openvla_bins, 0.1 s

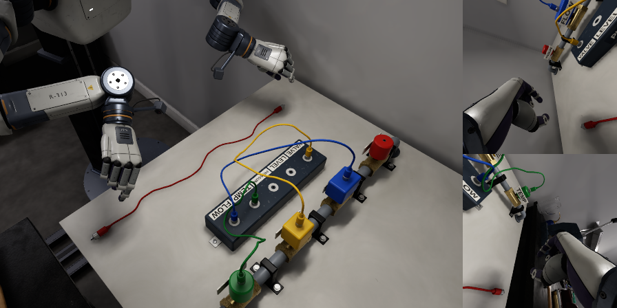R -240 77 768, -33 89 32, 54 45 -71, 16, tips 15 25 124, 15 69 125, 7 44 74, -10 40 66, -21 39 60. L 152 -220 1037, 53 28 80, -76 -28 59, 16, tips 15 -25 124, 15 -69 126, 6 -44 74, -10 -40 66, -21 -39 59. Base. Camera 807, 0 -64 -76

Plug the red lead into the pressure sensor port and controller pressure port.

118 134 134 127 115 134 41 128 128 128 128 128 128 128 128 128 128 128 128 128 128 128 128 131 136 141 131 130 43 128 128 128 128 128 128 128 128 128 128 128 128 128 128 128 128 128 128
